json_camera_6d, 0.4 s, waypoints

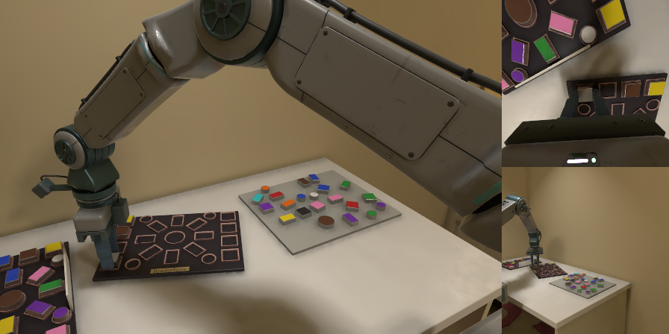R -262 164 657, 0 90 43, -9 -43 90, 27. Base. Camera 469, -1 -89 -45
{"arm": {"position": [-0.262, 0.164, 0.657], "rotation": [-0.996, 0.042, -0.079, -0.090, -0.431, 0.898], "gripper": 0.027}, "base": [0.000, 0.000, 0.000]}

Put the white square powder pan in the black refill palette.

{"arm": {"position": [-0.262, 0.169, 0.659], "rotation": [-0.995, 0.046, -0.087, -0.098, -0.431, 0.897], "gripper": 0.022}, "base": [0.000, 0.000, 0.001]}
